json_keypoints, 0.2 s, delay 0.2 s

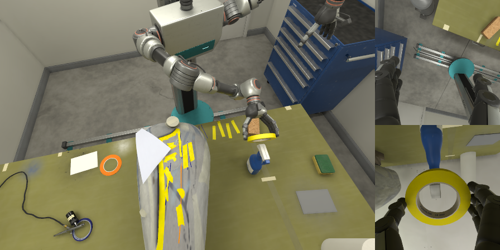R 738 10 214, 89 -36 -29, 38 93 0, 112, tips 0 -65 146, 23 60 148, 0 65 147, -23 63 148. L 496 446 391, 0 0 -100, 0 -100 0, 126, tips 0 76 145, 23 -74 147, 0 -74 147, -23 -74 147. Base. Camera 970 -405 952, -50 18 -85, 44 90 -7
{"right": {"points": [631.9, 53.5, 248.9, 713.5, -51.0, 214.6, 763.2, 71.4, 214.3], "thumb": [0.0, -64.9, 146.3], "index": [23.0, 60.2, 147.8], "middle": [0.0, 65.0, 146.6], "ring": [-23.0, 62.6, 147.7]}, "left": {"points": [495.6, 445.8, 511.2, 495.7, 372.7, 391.2, 495.5, 518.8, 391.2], "thumb": [0.0, 75.7, 144.9], "index": [23.0, -74.1, 146.5], "middle": [0.0, -74.1, 146.5], "ring": [-23.0, -74.1, 146.5]}, "base": [0.0, 0.0, 0.000]}

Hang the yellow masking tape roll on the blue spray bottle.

{"right": {"points": [634.0, 53.1, 242.4, 718.4, -44.8, 209.0, 762.6, 63.8, 208.0], "thumb": [0.0, -51.9, 148.3], "index": [23.0, 54.2, 148.8], "middle": [0.0, 52.8, 148.6], "ring": [-23.0, 55.8, 149.1]}, "left": {"points": [495.3, 445.8, 511.2, 495.3, 372.7, 391.3, 495.2, 518.8, 391.2]}}
